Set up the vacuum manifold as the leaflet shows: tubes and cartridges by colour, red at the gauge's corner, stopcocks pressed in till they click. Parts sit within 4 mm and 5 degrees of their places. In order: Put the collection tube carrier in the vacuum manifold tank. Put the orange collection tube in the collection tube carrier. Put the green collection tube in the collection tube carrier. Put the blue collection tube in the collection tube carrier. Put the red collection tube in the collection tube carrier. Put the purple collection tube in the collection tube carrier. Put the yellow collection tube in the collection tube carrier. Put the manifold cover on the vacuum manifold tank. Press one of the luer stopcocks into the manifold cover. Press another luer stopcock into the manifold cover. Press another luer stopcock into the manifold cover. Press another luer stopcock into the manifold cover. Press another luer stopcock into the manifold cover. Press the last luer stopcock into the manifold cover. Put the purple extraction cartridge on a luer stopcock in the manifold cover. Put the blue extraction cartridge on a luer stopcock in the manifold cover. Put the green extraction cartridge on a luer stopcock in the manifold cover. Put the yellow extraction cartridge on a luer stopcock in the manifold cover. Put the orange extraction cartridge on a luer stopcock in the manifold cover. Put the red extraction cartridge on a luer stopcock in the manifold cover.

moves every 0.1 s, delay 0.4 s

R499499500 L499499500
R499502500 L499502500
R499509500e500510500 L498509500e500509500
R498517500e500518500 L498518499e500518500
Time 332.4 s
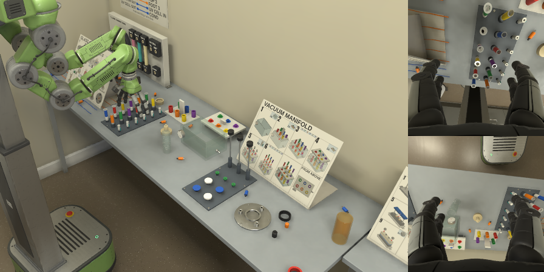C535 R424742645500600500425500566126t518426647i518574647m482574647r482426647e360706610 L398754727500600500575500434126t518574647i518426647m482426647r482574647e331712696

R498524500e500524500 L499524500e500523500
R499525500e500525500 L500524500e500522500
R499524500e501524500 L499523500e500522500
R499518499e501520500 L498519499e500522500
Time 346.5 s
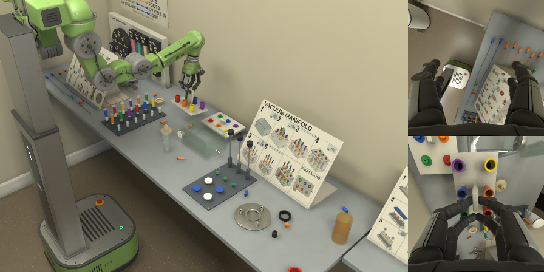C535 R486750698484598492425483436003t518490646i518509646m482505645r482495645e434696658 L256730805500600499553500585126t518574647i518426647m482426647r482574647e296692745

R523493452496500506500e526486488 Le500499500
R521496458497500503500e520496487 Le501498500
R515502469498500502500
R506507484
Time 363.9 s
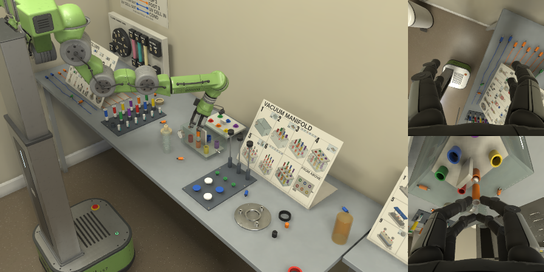C535 R492770650459591501497499400010t518488646i518514646m482506643r482494643e443701631 L252730795500600499553500585126t518574647i518426647m482426647r482574647e292692734

hold
hold
hold
hold
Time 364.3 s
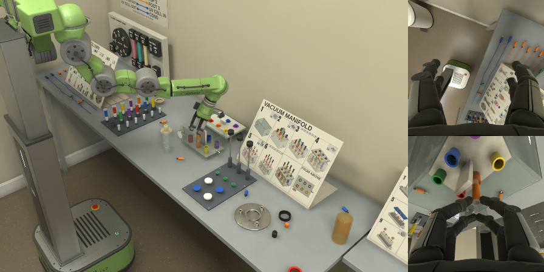C535 R491774650459591501497499400010t518488646i518514646m482506643r482494643e443703631 L252730795500600499553500585126t518574647i518426647m482426647r482574647e292692734

hold
R499499499
hold
R499500499
R499500499
hold
Rt500508497i500488496m500493498r500507498
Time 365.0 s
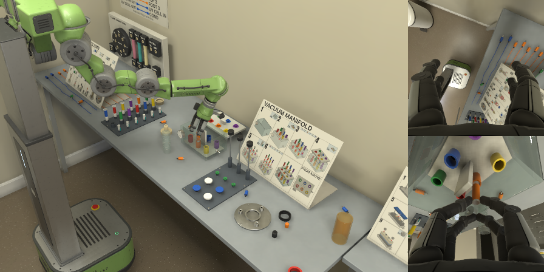C535 R491774650459591501497500400010t518488646i518514646m482506643r482494643e443704631 L252730795500600499553500585126t518574647i518426647m482426647r482574647e292692734

Rt500503499i500496499m500498499r500502499
Rt500499500i500501500m500501500r500499500
Rt500499500i500501500
Rt500498500i500502500m500502500r500498500
Rt500498500i500502500m500502500r500498500
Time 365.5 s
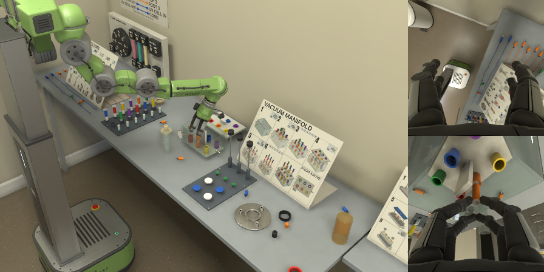C535 R491774650459591501497500400010t518488646i518514646m482506643r482494643e443704631 L252730795500600499553500585126t518574647i518426647m482426647r482574647e292692734

Rt500497500i500503500m500503500r500497500
Rm500505501r500495501
Rt500498500i500501500m500507502r500493502
Rt500498500m500507502r500493502
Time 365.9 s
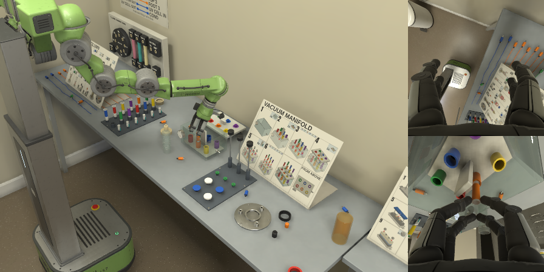C535 R491774650459591501497500400014t518486646i518516646m482508644r482492644e443704631 L252730795500600499553500585126t518574647i518426647m482426647r482574647e292692734

R499498499m500506502r500494502
R499490500501501500500
R498481502501502500500i500501500
R492478513500507500500
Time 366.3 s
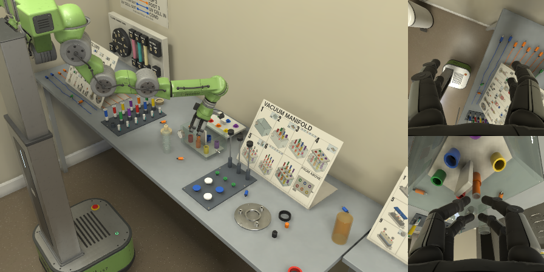C535 R491774650459591501497500400020t518483646i518518646m482513645r482487645e443704631 L252730795500600499553500585126t518574647i518426647m482426647r482574647e292692734

R485482527500511500500m500501500r500499500
R480489537500515501500
R478495542500518501500
R477500544500519501500
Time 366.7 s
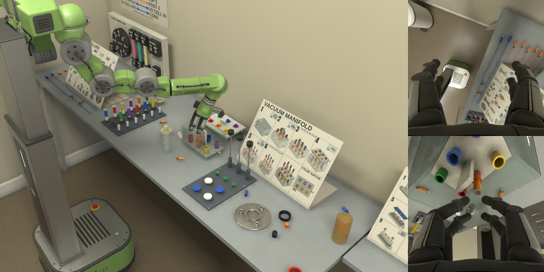C535 R491770650460591502496500400021t518481646i518518646m482518646r482482646e442702631 L252730795500600499553500585126t518574647i518426647m482426647r482574647e292692734

R476501546501519500500
R475502547501518500500
R474501546501518500500e480519510
R472501543501519501500
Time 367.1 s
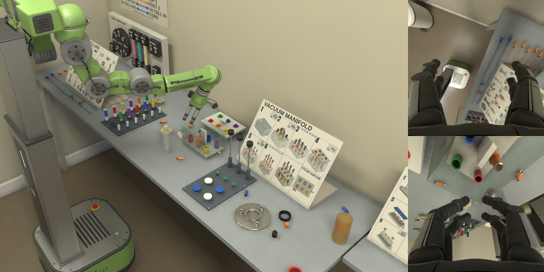C535 R484765665461591510475500403022t518481646i518519646m482518646r482482646e435705634 L251730795500600499553500585126t518574647i518426647m482426647r482574647e292692734

R469502539501520501500
R467502534501519500500
R465501529501519500500
R461501524501519501500
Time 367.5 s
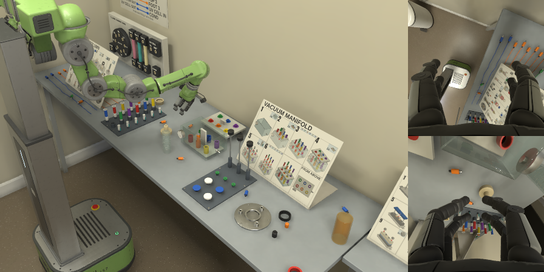C535 R473766685465592520451500413022t518481646i518519646m482518646r482482646e426715638 L252730795500600499553500585126t518574647i518426647m482426647r482574647e292692734

R459502520500519501500
R457502515500519500500
R455501510501520500500
R453501505501519501500
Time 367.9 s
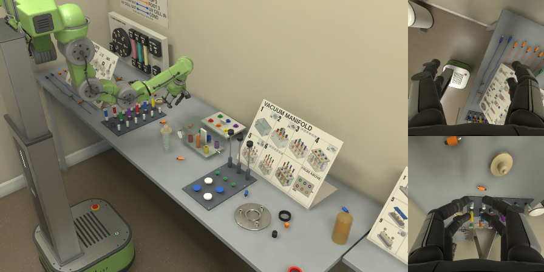C535 R459767701472592529429500430022t518481646i518519646m482518646r482482646e415724639 L252730795500600499553500585126t518574647i518426647m482426647r482574647e292692734

R450502501501519501500
R449502497500519501500
R448501495500519501500
R449501494500518501500
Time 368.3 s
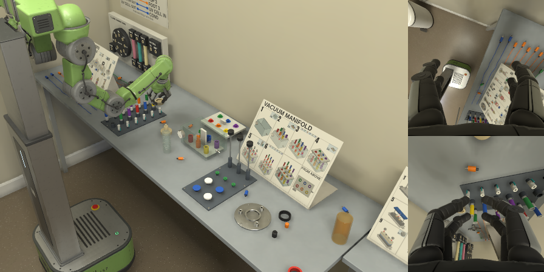C535 R439768709483592536410501456022t518481646i518519646m482518646r482482646e397733631 L252730795500600499553500585126t518574647i518426647m482426647r482574647e292692734

R451503494501518501500
R457505495501518501500
R463508495501518501500
R471514496500513501500
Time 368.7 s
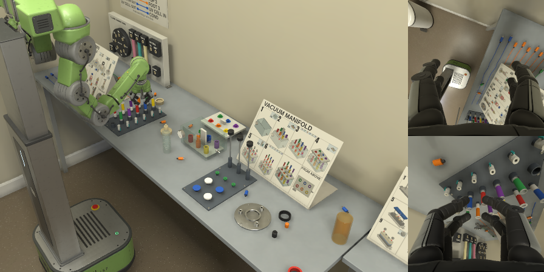C535 R417768708493592540402501482022t518481646i518519646m482518646r482482646e384736619 L251730795500600499553500585126t518574647i518426647m482426647r482574647e292692734

R479520497500507501500
R489520498500503501500
R496515499
R500508499
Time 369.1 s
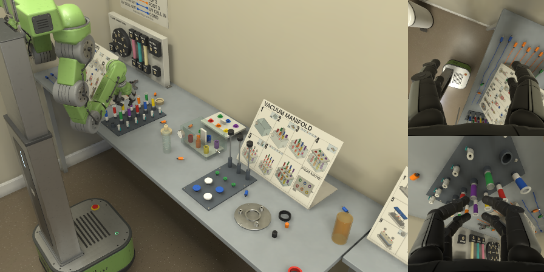C535 R400771706504591541400501507022t518481646i518519646m482518646r482482646e381737608 L251730795500600499553500585126t518574647i518426647m482426647r482574647e292692734

hold
hold
hold
hold
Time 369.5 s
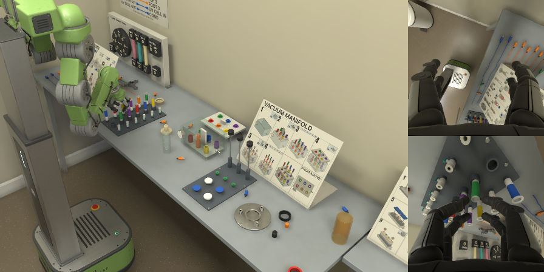C535 R396778706505591540401500512022t518481646i518519646m482518646r482482646e381738606 L251730795500600499553500585126t518574647i518426647m482426647r482574647e292692734

hold
R501500500
hold
hold
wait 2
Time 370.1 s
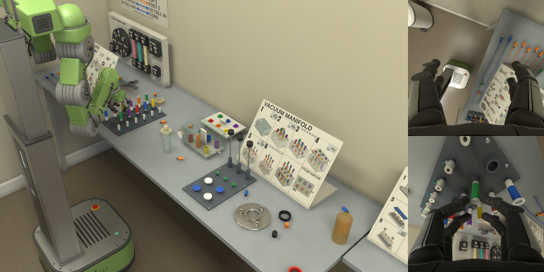C535 R396779706505591540401500511022t518481646i518519646m482518646r482482646e381738606 L251730795500600499553500585126t518574647i518426647m482426647r482574647e292692734

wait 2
R500499498t500505500i500495500m500496500r500504500
hold
R500499498t500505500m500496500r500504500
Rt500505500i500495500m500495500r500505500
Rt500499500i500499500
Rt500499500m500495500r500505500
Rt500504499i500494498m500497499r500503499
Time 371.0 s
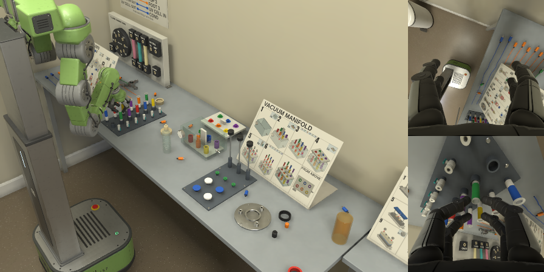C535 R396779705505591540401500511015t518485647i518516647m482516646r482484646e381738606 L251730795500600499553500585126t518574647i518426647m482426647r482574647e292692734

R500499499t500510496i500488495m500492496r500508496
R500491499t500514494i500483493m500487493r500513493
R501480499500501500500i500483493
R501468499500503500500t500512495i500483493
